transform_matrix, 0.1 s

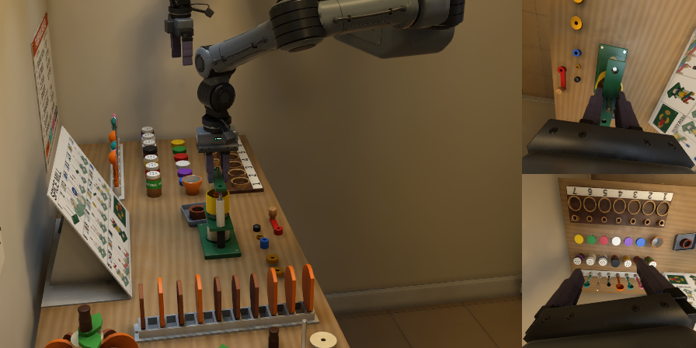R 361 -534 344, 0 0 -100, 0 100 0, 94. L 456 1 183, 0 0 -100, 97 -24 0, 25. Base. Camera 1014 1463 868, -38 -83 -40, -91 41 1
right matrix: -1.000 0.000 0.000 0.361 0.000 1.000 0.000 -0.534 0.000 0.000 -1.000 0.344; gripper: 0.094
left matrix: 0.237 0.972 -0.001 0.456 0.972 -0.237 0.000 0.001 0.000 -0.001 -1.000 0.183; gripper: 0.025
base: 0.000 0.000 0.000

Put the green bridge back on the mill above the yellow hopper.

left matrix: 0.236 0.972 0.001 0.456 0.972 -0.236 -0.001 0.001 0.000 0.001 -1.000 0.170; gripper: 0.000
